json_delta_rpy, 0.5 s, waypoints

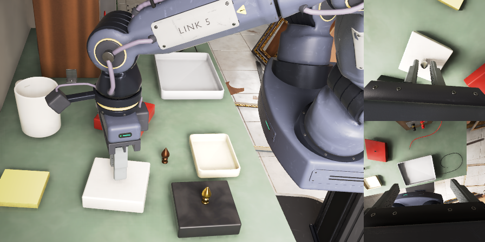R 433 -111 1115, 0 0 -100, 0 -100 0, 110. L 497 338 854, 0 0 -100, 31 -95 -1, 24. Camera 432 850 1320, -5 -81 -58, -100 0 9

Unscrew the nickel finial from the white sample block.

{"right": {"position": {"x": 0.0, "y": -0.2, "z": 0.0}, "rotation": {"roll": 0.0, "pitch": -0.1, "yaw": 0.0}}, "left": {"position": {"x": -0.2, "y": 0.6, "z": -0.1}, "rotation": {"roll": 0.1, "pitch": -0.1, "yaw": 6.9}, "grip": 0.10}}
